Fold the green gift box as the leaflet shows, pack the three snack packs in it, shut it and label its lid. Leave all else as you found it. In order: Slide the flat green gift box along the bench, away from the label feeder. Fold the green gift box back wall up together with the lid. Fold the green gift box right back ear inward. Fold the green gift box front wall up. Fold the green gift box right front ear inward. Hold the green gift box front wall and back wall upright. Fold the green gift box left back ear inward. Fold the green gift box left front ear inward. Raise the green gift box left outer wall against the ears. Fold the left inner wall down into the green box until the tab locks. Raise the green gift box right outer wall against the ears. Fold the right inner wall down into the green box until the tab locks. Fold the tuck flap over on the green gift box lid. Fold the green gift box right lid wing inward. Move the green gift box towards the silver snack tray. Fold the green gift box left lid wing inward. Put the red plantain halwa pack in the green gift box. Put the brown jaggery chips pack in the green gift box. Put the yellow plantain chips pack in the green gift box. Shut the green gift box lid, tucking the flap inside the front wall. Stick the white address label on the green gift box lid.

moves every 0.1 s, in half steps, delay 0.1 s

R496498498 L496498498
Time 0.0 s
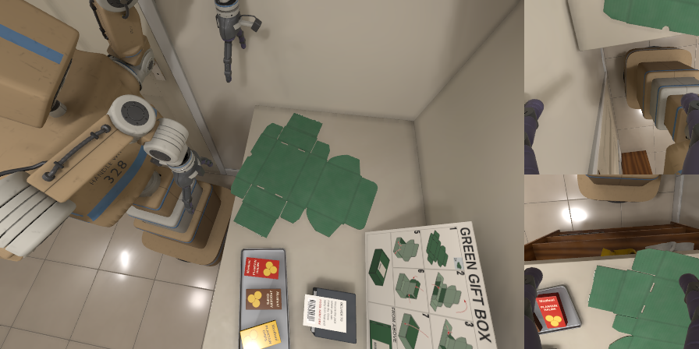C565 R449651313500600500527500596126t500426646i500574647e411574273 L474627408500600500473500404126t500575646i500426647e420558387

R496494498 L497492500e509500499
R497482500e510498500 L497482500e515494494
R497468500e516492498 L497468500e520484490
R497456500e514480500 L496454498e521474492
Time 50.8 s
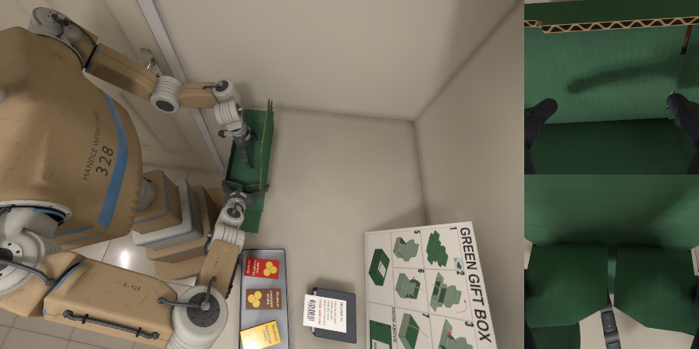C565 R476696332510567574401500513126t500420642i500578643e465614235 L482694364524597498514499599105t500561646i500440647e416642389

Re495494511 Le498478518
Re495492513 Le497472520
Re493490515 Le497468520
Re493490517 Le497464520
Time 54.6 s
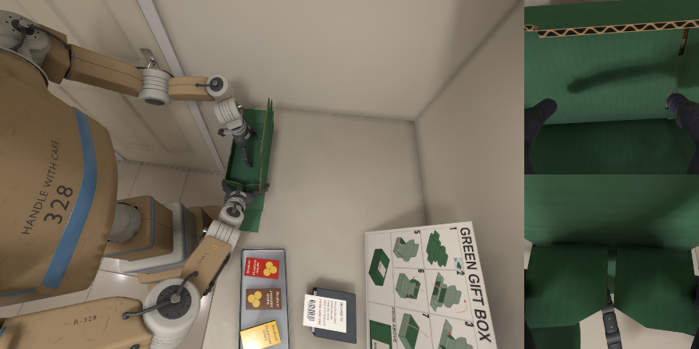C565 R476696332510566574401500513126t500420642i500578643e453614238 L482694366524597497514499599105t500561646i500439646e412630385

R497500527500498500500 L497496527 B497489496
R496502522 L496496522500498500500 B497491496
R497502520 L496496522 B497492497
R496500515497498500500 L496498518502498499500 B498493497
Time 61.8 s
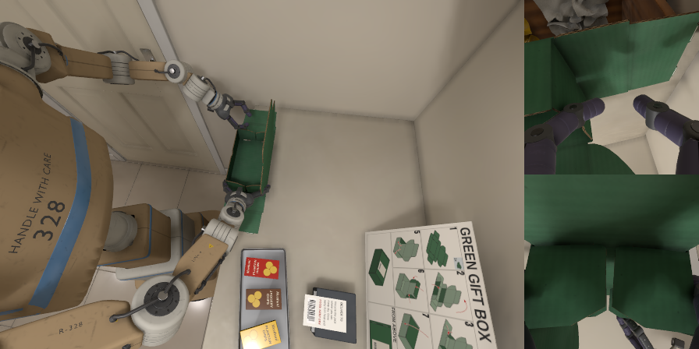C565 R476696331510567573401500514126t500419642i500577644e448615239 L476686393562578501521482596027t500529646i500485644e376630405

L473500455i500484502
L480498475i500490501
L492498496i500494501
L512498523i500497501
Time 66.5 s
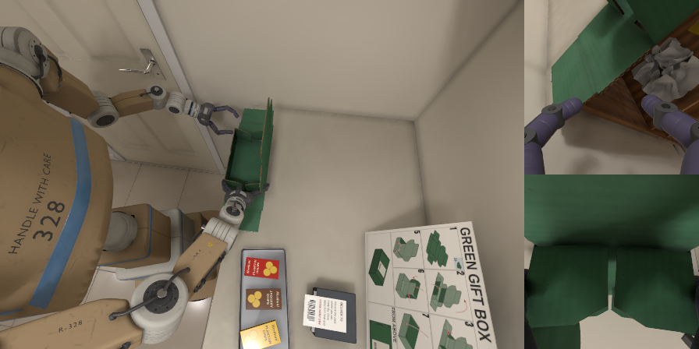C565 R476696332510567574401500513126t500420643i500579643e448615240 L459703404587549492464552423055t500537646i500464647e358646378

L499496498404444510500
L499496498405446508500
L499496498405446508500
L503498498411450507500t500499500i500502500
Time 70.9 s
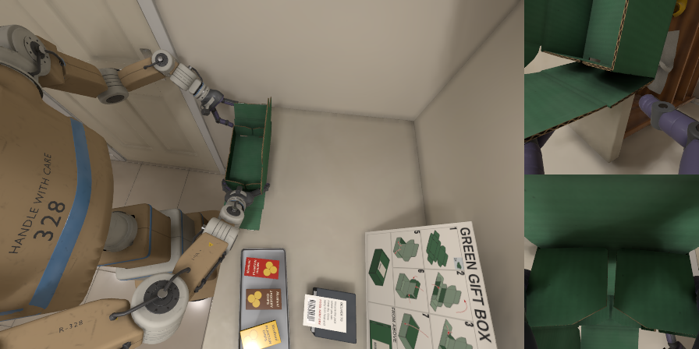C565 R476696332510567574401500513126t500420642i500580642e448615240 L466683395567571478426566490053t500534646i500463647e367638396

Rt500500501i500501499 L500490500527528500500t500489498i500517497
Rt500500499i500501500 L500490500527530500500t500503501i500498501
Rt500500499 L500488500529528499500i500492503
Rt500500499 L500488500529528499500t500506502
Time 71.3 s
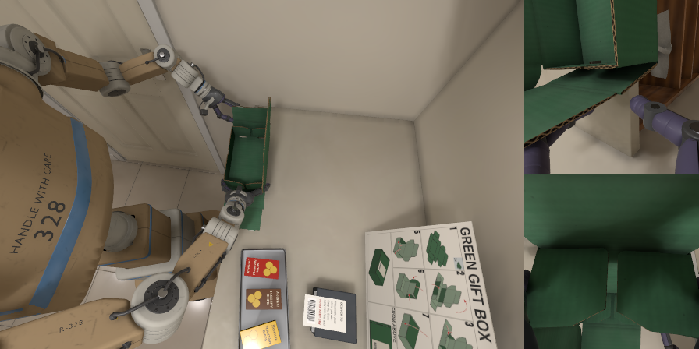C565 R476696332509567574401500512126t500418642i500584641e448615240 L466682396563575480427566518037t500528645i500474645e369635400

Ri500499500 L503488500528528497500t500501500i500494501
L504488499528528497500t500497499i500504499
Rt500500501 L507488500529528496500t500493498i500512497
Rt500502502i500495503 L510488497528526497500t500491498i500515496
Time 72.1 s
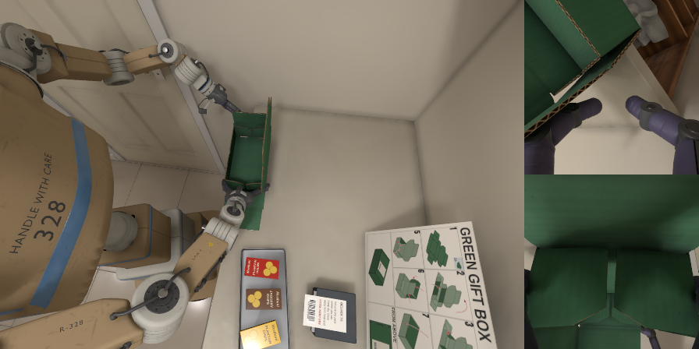C565 R476696332509567574401500513126t500420642i500579643e448615240 L470679396559580488448549570026t500523645i500480645e374630406

Rt500501501i500501500 L509488496526528499500i500490502
L505488494525530497500
Rt500500501i500501500 L505488494525530497500
Rt500500499 L506488491525530497500
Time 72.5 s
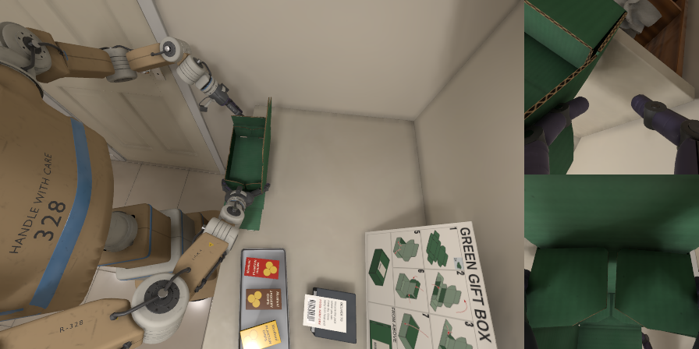C565 R476696332510567574401500513126t500419642i500582642e448615240 L472677396558581490465535587040t500527646i500470648e377628407

L506486491525530497500i500499500
L506488488526532499500i500499499
Rt500500501i500500499 L505488487526532499500i500500499
Rt500500501 L507490485525530497500t500501500
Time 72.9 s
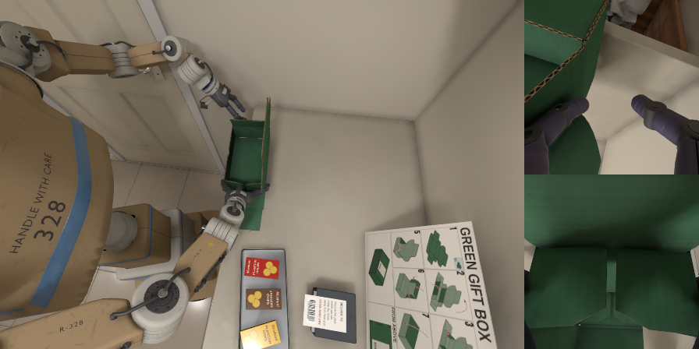C565 R476696332509567574401500512126t500418641i500583641e448615240 L474675395557582493487518597039t500527646i500471647e380626409

L508492484525530497500
Ri500500501 L510496480522528499500
Rt500503501i500495503 L515502472517522500500
Rt500506503i500490505 L518512470511512502500t500503500i500495500
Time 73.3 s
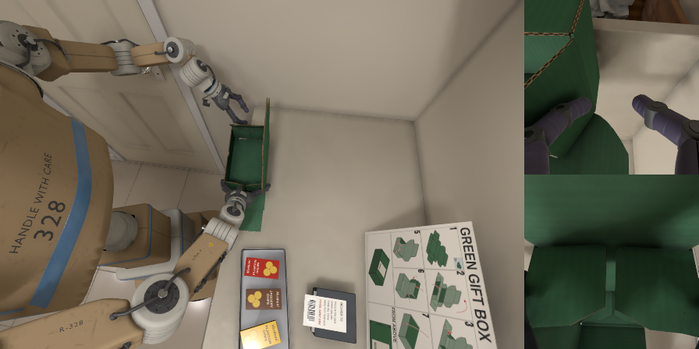C565 R476696332510567574401500513126t500417641i500584640e448615240 L476674392557582494506503600038t500528646i500473646e383624409

Rt500504502i500493503 L519518472505504504500i500494500
Rt500503501i500496502 L521524475498502504500t500503500i500492500
Rt500502501i500499501 L523528477490500503500i500492501
R497498500i500501500 L525532477484500502500t500499500i500493502
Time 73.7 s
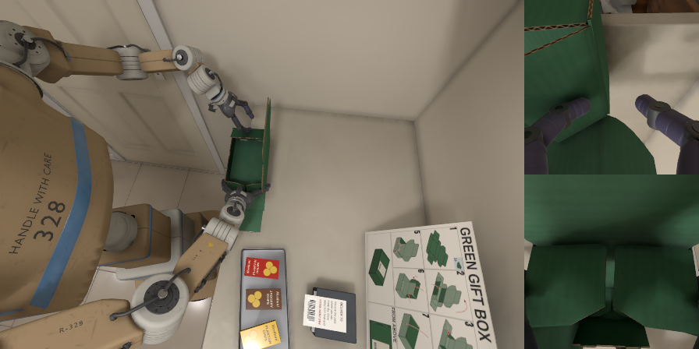C565 R476696332509567574401500513126t500418641i500581642e448615240 L481679387554584493513500599042t500531646i500473645e389626406

Rt500501501 L525538477481500501500i500493502
L524542475489500498500t500497499i500499501
L521544478503498493500t500494498i500508499
L516540484510498490500t500491498i500515497
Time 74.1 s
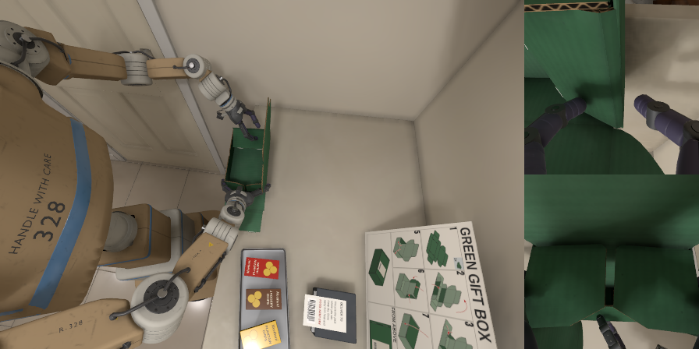C565 R476696332509567574401500513126t500417641i500583641e448615240 L486687382555582484513510599044t500529646i500468646e393628402

Ri500499500 L507534493511498492500t500497500i500509499
Ri500500499 L503528498508498494500t500497500i500507500
L501526502507498495500t500494499i500505500
Rt500505502i500496502 L501520504507498495500t500492498i500507499
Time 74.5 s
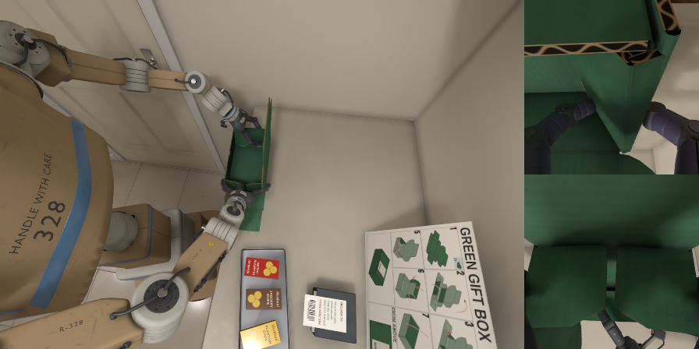C565 R476696333510567574401500513126t500417641i500583640e448615240 L489694381559580490513503599030t500525645i500478645e392631398

Rt500508503i500490505 L500512507508496497500t500492498i500508498
Rt500512505i500483508 L499508508508494497500t500492498i500509498
Ri500484507 L500508510509492496500t500493499i500509498
L499504508508494497500t500493499i500510498
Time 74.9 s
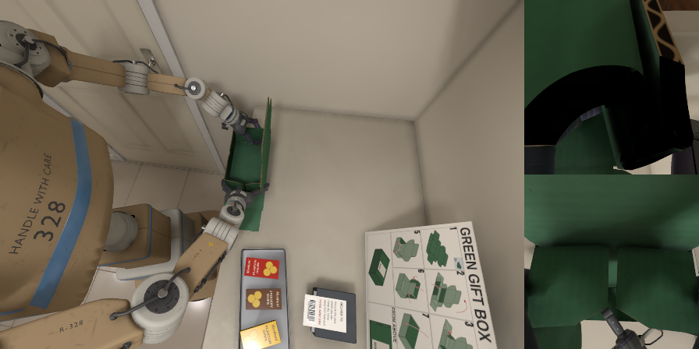C565 R476696332509567574401500513126t500421643i500581642e448615240 L489697383561579495511498599017t500518644i500484644e391632397

Lt500494499i500509498
Rt500507503i500488505 L498498501t500494499i500510498
Rt500505502i500492503 Lt500494498i500511497
Rt500503501i500495502 Lt500494498
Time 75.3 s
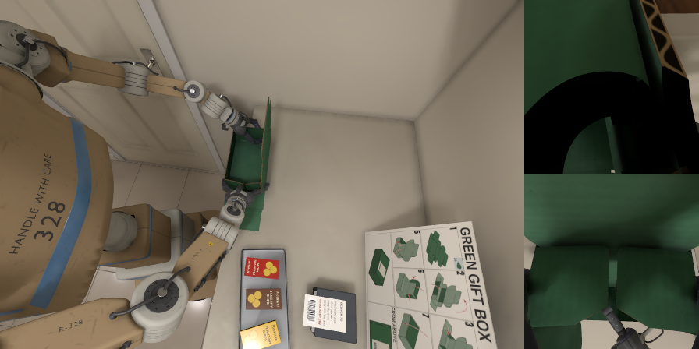C565 R476696333509567574401500512126t500421643i500580642e448615240 L489698384562579499508495600010t500514644i500486644e390633397

Rt500502501i500498501 Lt500493498i500511496
Rt500501501i500499501
Rt500501500i500500501
Rt500501500i500499500 L499498498t500493498i500511497
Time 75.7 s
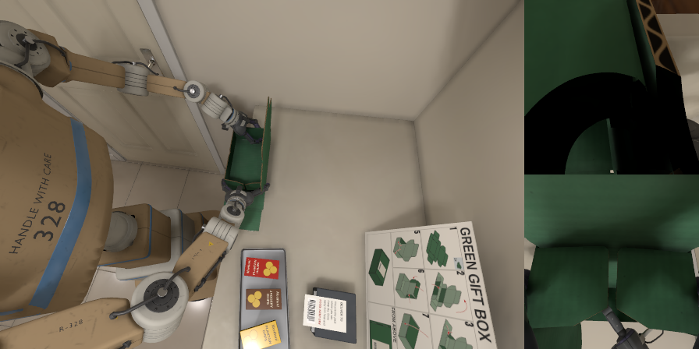C565 R476696333509567574401500513126t500419642i500582641e448615240 L489698384562579499508495600007t500512644i500489644e390633397

Rt500499500i500499500
Rt500499500i500499500 Lt500493498
Rt500503501i500495502 Lt500492497i500510496
R498496497t500507503i500490504
R498494494t500510504i500486506
Ri500486506
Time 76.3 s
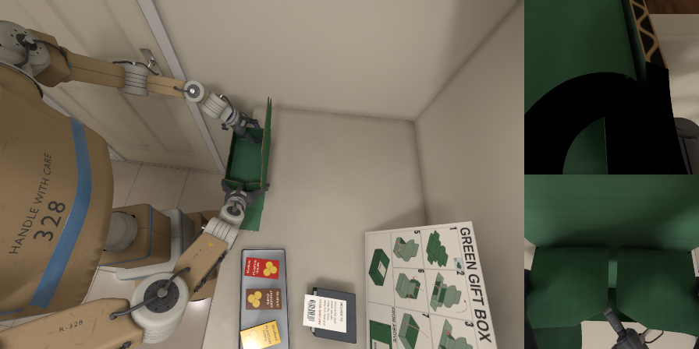C565 R476696332509567574401500513126t500420643i500581642e448615240 L489698384562579499508494600004t500511644i500490644e390633397

Rt500509504
R498496497
Rt500507503i500490504
Rt500503501i500496502 Lt500489495i500515493
Rt500502501i500498501 L497498500493506500500t500479489i500529484
Rt500501500i500499500 L497496502483512500500t500477487i500532480
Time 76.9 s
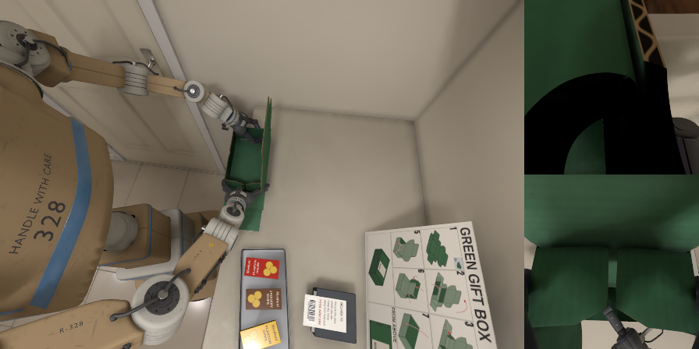C565 R476696332509567574401500513126t500420643i500580642e448615240 L489698384562579499508494600004t500511644i500490644e390633397

Rt500501500i500499500 L495496503478516501500t500476486i500533479
Ri500500501 L495496503478516501500i500535478
Ri500498502 L495494503478516501500t500476486i500536477
Rt500504502i500492504 L495494503480514502500t500479488i500533479
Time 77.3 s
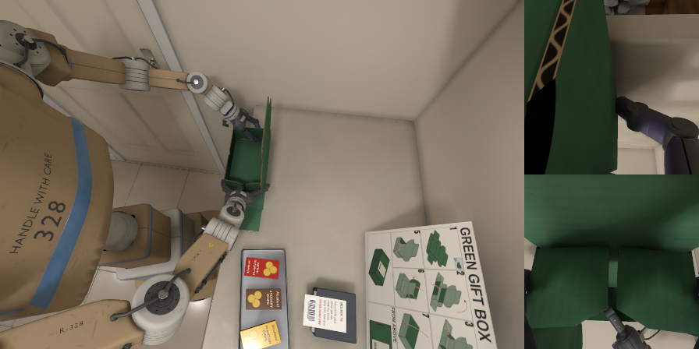C565 R476696332509567574401500513126t500420642i500583641e448615239 L489698385561578483518508598002t500509643i500490645e391630399

L497494500487510502500t500485493i500526485
Ri500494503 L498494497494504499500t500490496i500520490
Rt500502502i500496502
Rt500502501i500498501
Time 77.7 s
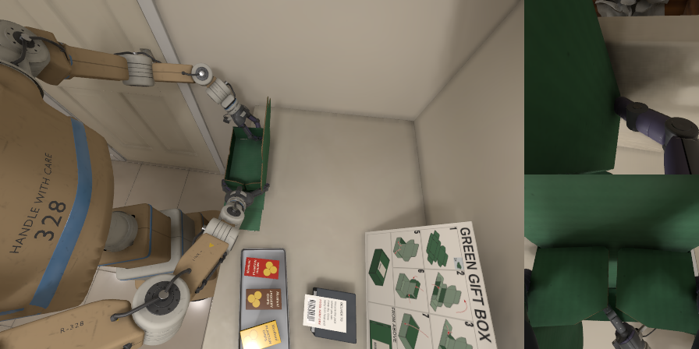C565 R476696332509567574401500512126t500421643i500582642e448615239 L489697385558576471524517595003t500509644i500489646e394628401

Rt500501501i500498501 L498494497
hold
Rt500501500i500498500
Ri500499500
Rt500501500
Rt500502501i500497502
Rt500505502i500491504
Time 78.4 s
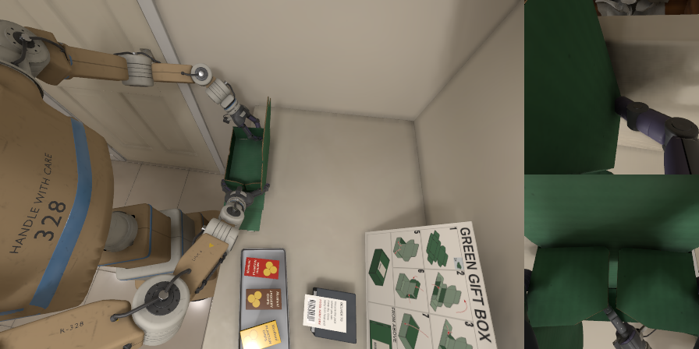C565 R476696332510567574401500513126t500420643i500582641e448615239 L488697385559576471524517595004t500509644i500489646e394628401

Rt500509504i500485506
Rt500507503i500488505 Li500521489
Rt500506503i500491504 L497496495
Rt500505502i500493503
Rt500504502i500495503 Lt500488495i500524487
Rt500503501i500497502 Lt500485492i500528483
Rt500501501i500497502 Lt500481490i500532479
Ri500498501 L497498495505496497500t500477487i500537474
L495500493514488488500t500475485i500541469
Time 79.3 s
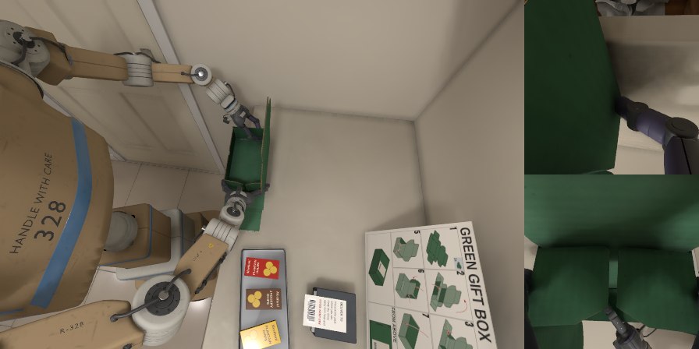C565 R476696332509567574401500513126t500420643i500582642e448615239 L488697385559576472524517596003t500509644i500490646e394628401

Rt500501500i500498501 L494502492520480480500t500473483i500542467
L494504492521478478500
L495508493514484478500i500541468
Ri500499500 L495516496505492477500
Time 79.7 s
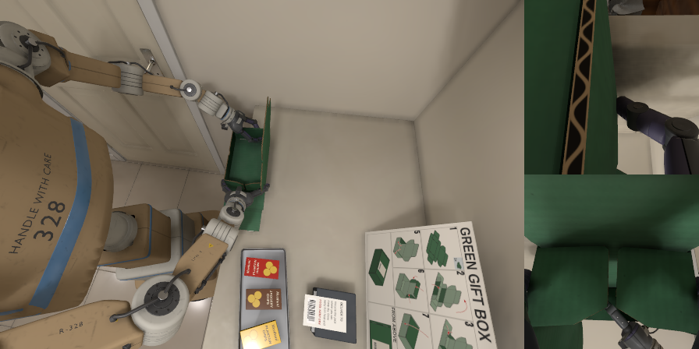C565 R476695332510567574401500513126t500420643i500583642e448615239 L488698384571569489513502599002t500510644i500491645e385634398

L493518497502498482500
L494518499500498490500i500540470
Rt500502501i500497502 L496516498500498500500
Rt500505502i500491504 L498508497501498512500
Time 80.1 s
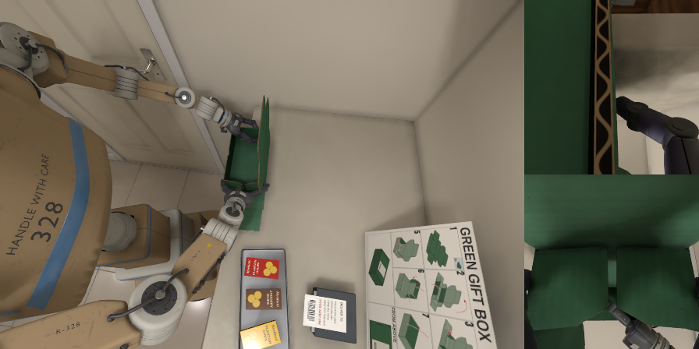C565 R476695332510567574401500513126t500420642i500583641e448615240 L488697384577564491511500599002t500509644i500491644e381636397

Rt500507503i500489505 L498502497503498515500t500476486i500535476
Rt500505502i500492503 L496498498503498510500t500479488i500531480
Rt500503502i500495503 L496498498502500506500t500489495i500517492
Ri500496502 L496496498502500506500t500499500i500501500
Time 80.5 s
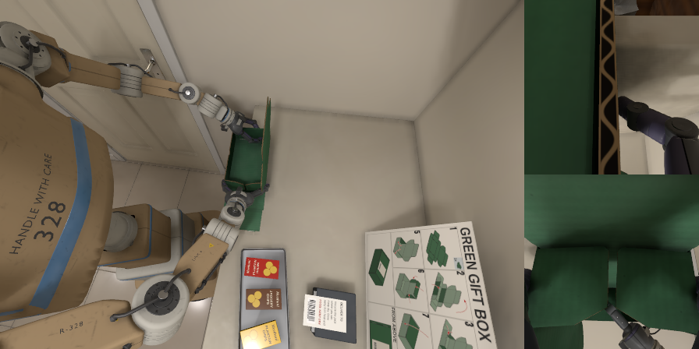C565 R476696332509567574401500513126t500421643i500581642e448615240 L489698384570571492511500599002t500510644i500491645e384635397

Rt500503501i500496502 L494496499502500506500t500502500i500498500
Rt500502501i500497502 L496494498502500506500t500502500i500498500
Rt500501500i500498501 L496492498501500509500t500500499i500500499
Ri500498501 L496488498501500509500t500501499i500499499
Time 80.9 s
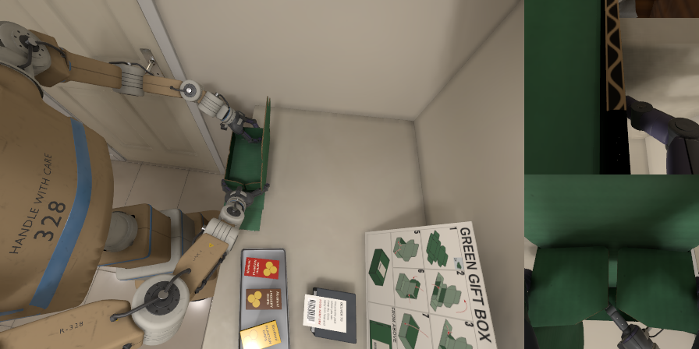C565 R476695332509567574401500513126t500420643i500582642e448615239 L488697384566575493511500599010t500514645i500487645e385634398

Ri500498501 L496484498501500509500t500507500i500492500
Rt500500501 L494480499501500509500t500509501i500490501
L494478499501500509500t500511501i500488501e516496498
Rt500501500i500499500 L493476500501500512500t500506501i500491501
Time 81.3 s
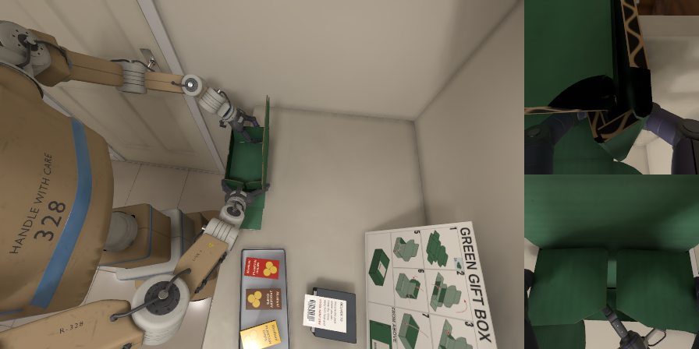C565 R476695332509567574401500512126t500420643i500582642e448615239 L487695384562578493511500599024t500520645i500480646e388633398

L490466500502500513500t500505500i500491500
L484454499502500516500i500494500
L483458500502500513500i500496500
Rt500503502i500496502 L490476500501500509500t500498500i500501500
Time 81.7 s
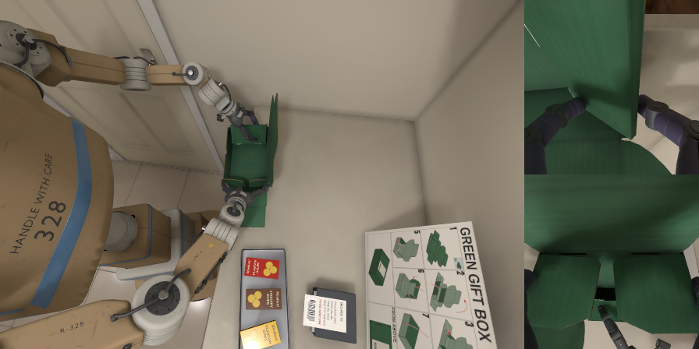C565 R476696332509567574401500513126t500420643i500582642e448615239 L485688385553584494511500599045t500529646i500467647e391631399

Rt500506503i500492504 Lt500487497i500519496
Ri500492504 Lt500476492i500536487
Rt500503501i500495502 Lt500471488i500541481
Rt500501500i500498501 Lt500482492i500522491
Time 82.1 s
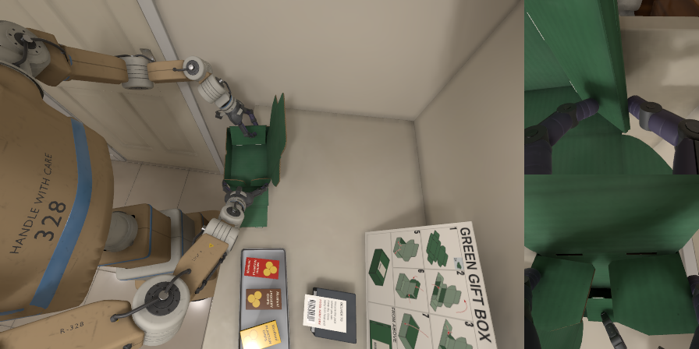C565 R476696332509567574401500513126t500425645i500577644e448615239 L484686385551586495510500599021t500521644i500483643e393629400

Rt500499500i500500501 Lt500483495i500513497
Ri500501500 L498498497500500500500t500490497i500506499
R496498498t500497499i500501499 L498504497498494497500t500497499i500502499
R496500498500502500500t500495498i500502499 L498514497493488493500t500499499i500502499
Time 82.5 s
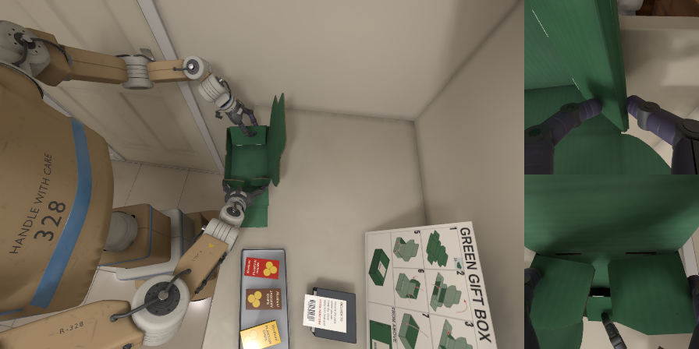C565 R476695332509567574401500513126t500424645i500579644e448615239 L484686385551586494510501600020t500520645i500484643e393629400

R496500498t500489493i500508495 L498524497493484490500
R496500498500502500500t500494496i500505497 L496532498497486492500t500500501i500495504
R496500498500502500500t500491494i500509494 L499544498504492492500t500495499i500501502
R499500498500502500500t500498499i500502499 L501550502511496492500i500505501
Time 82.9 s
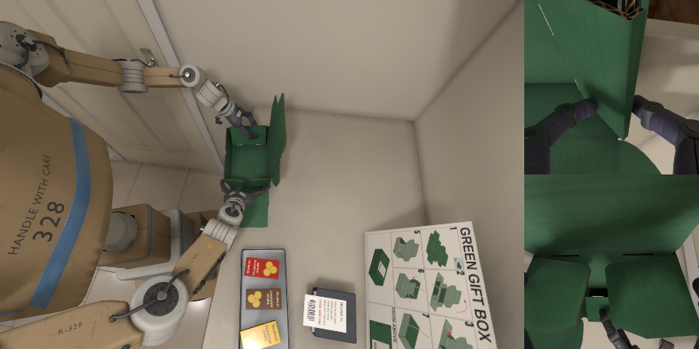C565 R475696332510567574401500514126t500415640i500584641e448615239 L485689385557582495501506600028t500524646i500479643e389632399

R499502498500502500500t500493494i500508494 L499542508513496494500
R497502500500502500500t500498498i500503498 L495534513513494498500
R497502500500502500500t500493494i500508495 L494530519514494502500
R498500501500502500500i500506496 L495532521514494502500
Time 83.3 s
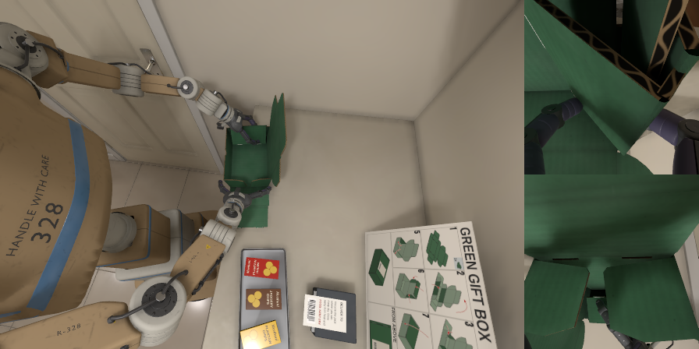C565 R475697331512567573401500515126t500409635i500591636e447616240 L486693385562578501499500600042t500522645i500464646e386634397

R498500501500502500500 L495530521512494504500
hold
Lt500496499
hold
hold
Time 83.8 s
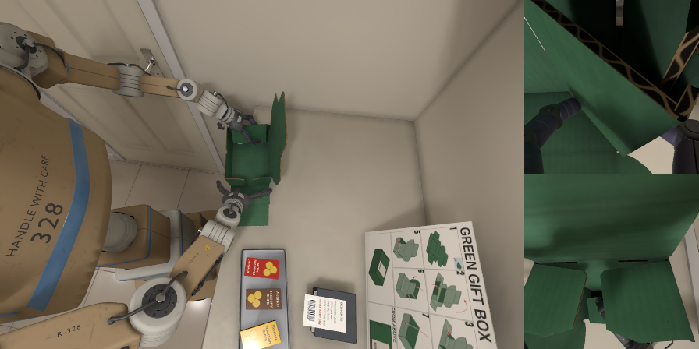C565 R475697331512567573401500516126t500404631i500596633e447616239 L486694386563577503497499600042t500522645i500463646e386634397

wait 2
L491528511
L493528510511500505500
L496528508511502505500
R500498503 L500528503509504506500
L504528499509508506500
